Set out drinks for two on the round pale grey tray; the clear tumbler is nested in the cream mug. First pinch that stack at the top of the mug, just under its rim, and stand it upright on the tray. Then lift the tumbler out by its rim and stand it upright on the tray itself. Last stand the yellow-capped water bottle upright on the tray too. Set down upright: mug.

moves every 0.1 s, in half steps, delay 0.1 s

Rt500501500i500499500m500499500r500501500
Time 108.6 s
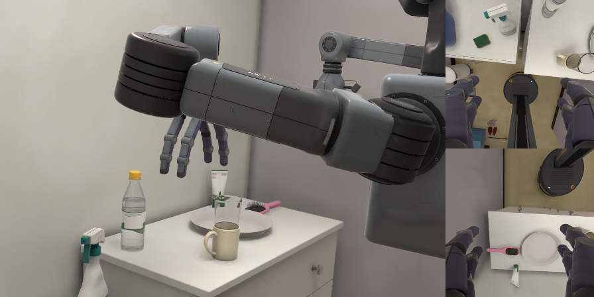C509 R583549678500600500449500414151t522413676i522587676m478587676r478413676e670495618 L487557554500600500551500586151t522588676i522412676m478412676r478588676e475505449

R495504494500498502500t500509500i500491500m500491500r500509500
R487512487501494508500t500512500i500488500m500488500r500512500
R476524476501488514500t500511500i500489500m500489500r500511500
R464534463502482520500t500508499i500490499m500490499r500510499
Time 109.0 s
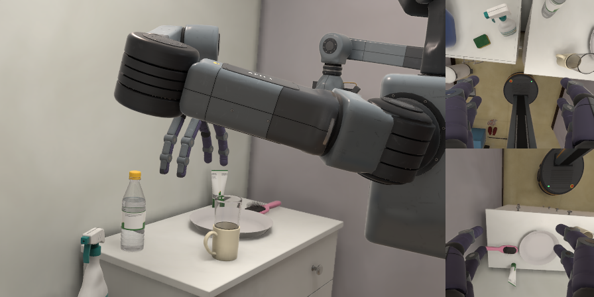C509 R581551676496600500452498412135t522423676i522577676m478577676r478423676e671496618 L487557554500600500551500586151t522588676i522412676m478412676r478588676e475505449

R456540456502478524500t500505500i500489500m500489500r500511500
R453542454500476526500t500505500i500489500m500489500r500511500
R451546454501474528500t500506500i500495500m500495500r500505500
R451546454501474528500t500508500i500496500m500496500r500504500
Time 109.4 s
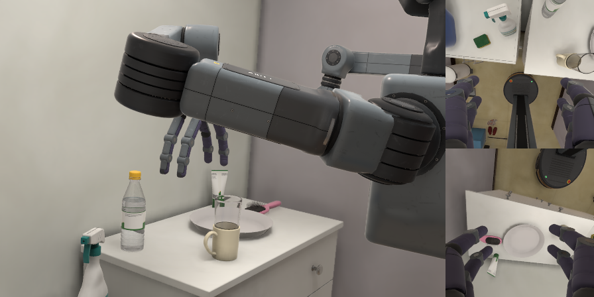C509 R571560667479598499468492405114t522430676i522564676m478564676r478436676e676497615 L487557554500600500551500586151t522588676i522412676m478412676r478588676e475505449

R451546454501476528500t500508500i500496500m500496500r500504500
R452546456503476530500t500500501i500493500m500493500r500507500
R452546456503476530500t500508501i500480500m500480500r500520500
R453546454501476528500t500501500i500499500m500499500r500501500
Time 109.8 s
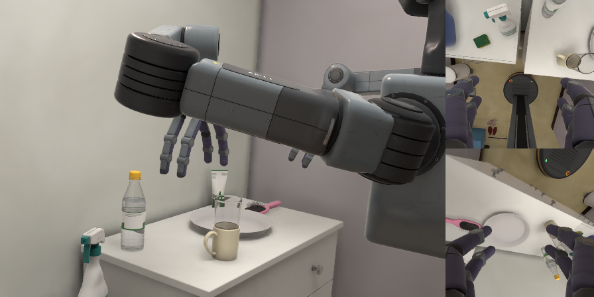C509 R559570657459591495489490401103t522437677i522559676m478559676r478441676e680500612 L487557554500600500551500586151t522588676i522412676m478412676r478588676e475505449

R451548454501474528500t500511500i500490500m500490500r500510500
R451550454503474528500t500499499i500510500m500510500r500490500
R453554450503476528500
R453558446501476530500
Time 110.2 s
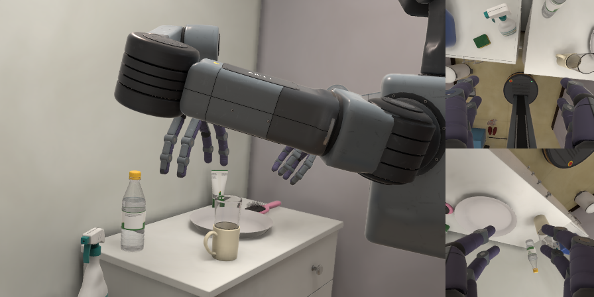C509 R548580647444581487510491401091t522443676i522554677m478554677r478446677e681505613 L487557554500600500551500586151t522588676i522412676m478412676r478588676e475505449

R456564440501476528500
R462572437502476526500
R468574437502480524500
R474574436502482522500
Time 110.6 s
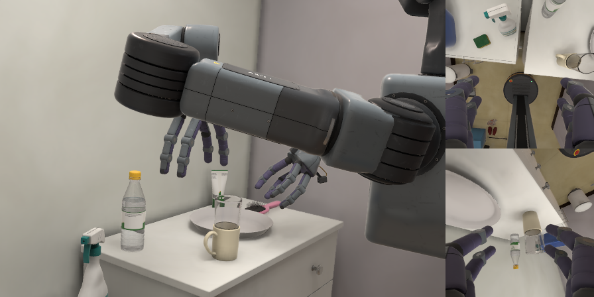C509 R539594633432569476529495404100t522440676i522560676m478560676r478440676e679512616 L487557554500600500551500586151t522588676i522412676m478412676r478588676e475505449

R483562447502486516500
R492546463501492510500
R496524478501496506500
R499510490
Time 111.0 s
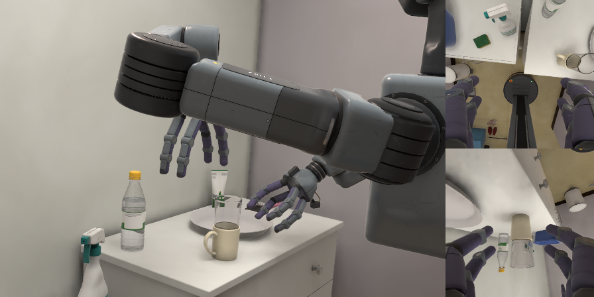C509 R535606623427562470538500407100t522440676i522560676m478560676r478440676e676518619 L487557554500600500551500586151t522588676i522412676m478412676r478588676e475505449

hold
hold
R498500500
R487504495
R471512487
